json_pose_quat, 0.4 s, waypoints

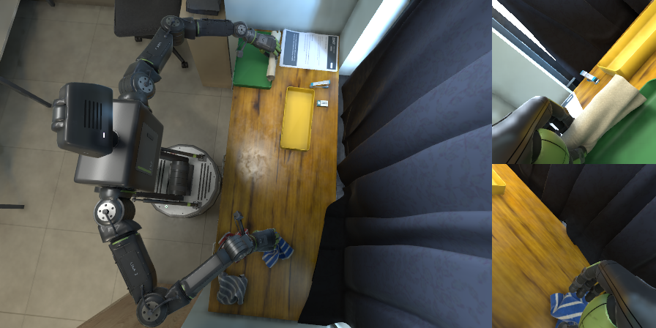R 540 -266 897, 0 0 -100, 98 21 0, 44, tips 15 18 124, 21 76 125, 4 76 125, -13 77 121, -28 79 110. L 540 597 810, 39 8 -92, -90 22 -37, 15, tips 17 -33 124, 21 -64 125, 4 -63 124, -13 -60 122, -27 -61 109. Base. Camera 467 -190 1922, -2 20 -98, 100 8 0
{"right": {"position": [0.540, -0.266, 0.897], "rotation": [0.001, -0.627, -0.779, 0.003], "gripper": 0.044, "thumb": [0.015, 0.018, 0.124], "index": [0.021, 0.076, 0.125], "middle": [0.004, 0.076, 0.125], "ring": [-0.013, 0.077, 0.121], "little": [-0.028, 0.079, 0.110]}, "left": {"position": [0.540, 0.597, 0.810], "rotation": [0.179, -0.618, 0.760, -0.096], "gripper": 0.015, "thumb": [0.017, -0.033, 0.124], "index": [0.021, -0.064, 0.125], "middle": [0.004, -0.063, 0.124], "ring": [-0.013, -0.060, 0.122], "little": [-0.027, -0.061, 0.109]}, "base": [0.000, 0.000, 0.000]}

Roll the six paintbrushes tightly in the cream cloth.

{"right": {"rotation": [0.001, -0.627, -0.779, 0.002], "little": [-0.027, 0.078, 0.110]}, "left": {"position": [0.529, 0.596, 0.808], "gripper": 0.000, "thumb": [0.016, -0.043, 0.121], "index": [0.021, -0.058, 0.124], "middle": [0.004, -0.061, 0.124], "ring": [-0.012, -0.058, 0.121]}}
